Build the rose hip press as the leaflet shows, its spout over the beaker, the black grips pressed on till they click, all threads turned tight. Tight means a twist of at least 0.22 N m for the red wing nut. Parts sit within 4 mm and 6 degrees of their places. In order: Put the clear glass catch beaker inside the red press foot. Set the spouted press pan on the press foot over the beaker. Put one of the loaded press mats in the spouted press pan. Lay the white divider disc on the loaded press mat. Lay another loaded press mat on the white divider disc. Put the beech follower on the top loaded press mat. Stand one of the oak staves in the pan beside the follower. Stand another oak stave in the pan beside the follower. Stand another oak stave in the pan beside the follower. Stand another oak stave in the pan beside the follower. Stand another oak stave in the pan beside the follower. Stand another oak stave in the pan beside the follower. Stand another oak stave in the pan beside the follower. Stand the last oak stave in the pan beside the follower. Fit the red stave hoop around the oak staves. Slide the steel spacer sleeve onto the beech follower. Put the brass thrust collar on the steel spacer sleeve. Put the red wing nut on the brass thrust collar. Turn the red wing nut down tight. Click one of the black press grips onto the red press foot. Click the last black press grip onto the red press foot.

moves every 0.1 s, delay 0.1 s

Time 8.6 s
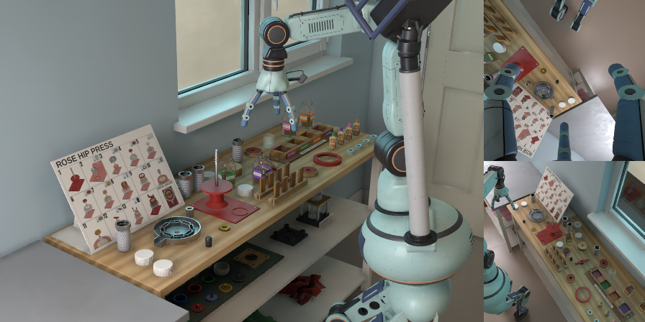C523 R524657697500600500478500403142t500418647i571541647m429541647e610590709

hold
B500499499
B501495495
B501490491
B501486486
B502481482
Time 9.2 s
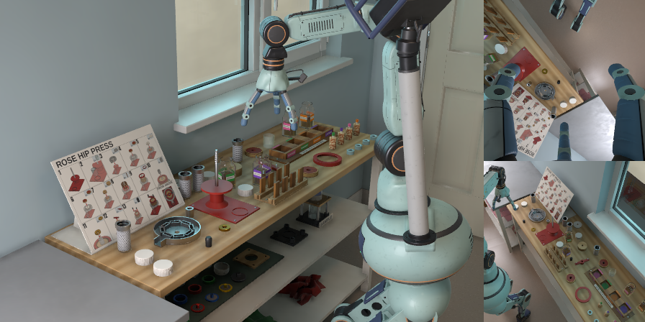C523 R524657700500600500476500403142t500418647i571541647m429541647e610590711

B502477478
B502474475
B503471472
B503468470
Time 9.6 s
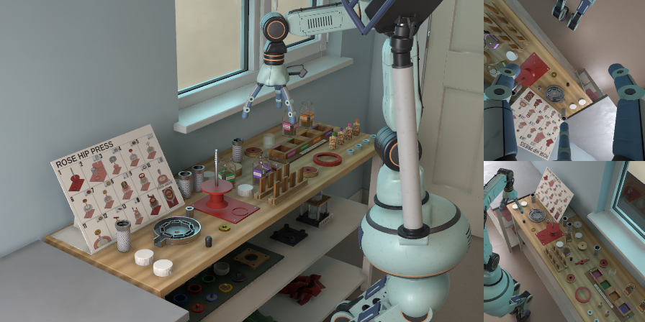C523 R525657716500600500470500405142t500418647i571541647m429541647e612590721

B503466468
B503464466
B503463464
B503463464
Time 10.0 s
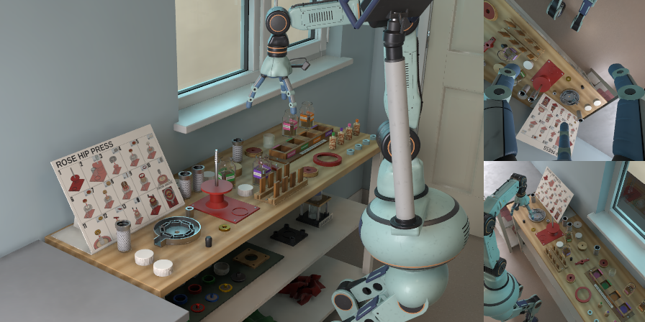C523 R528657736500600500462500408142t500418647i571541647m429541647e616590735

B503464465
B503465466
B503467468
B503469470
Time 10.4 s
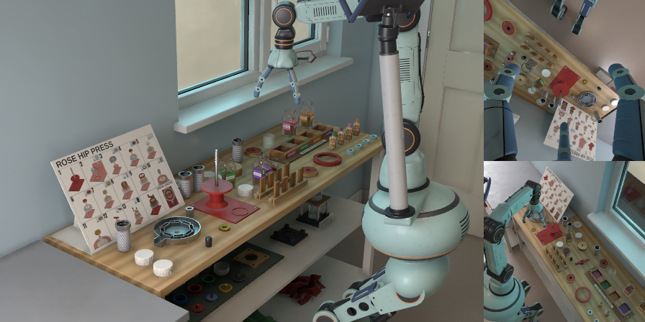C523 R535657764500600500451499413142t500418647i571541647m429541647e622590750

B502471473
B502475476
B502479479
B502483483
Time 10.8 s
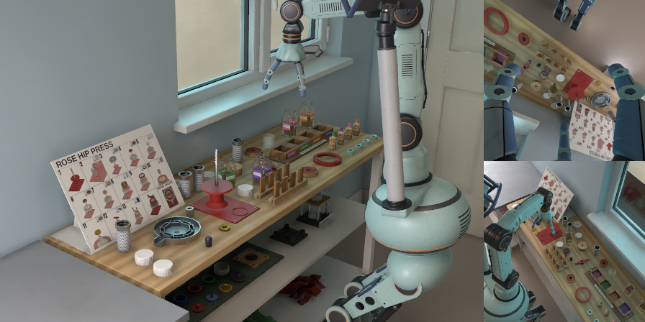C523 R543657783500600500444499417142t500418647i571541647m429541647e627590762

B502487487
B501491492
hold
hold
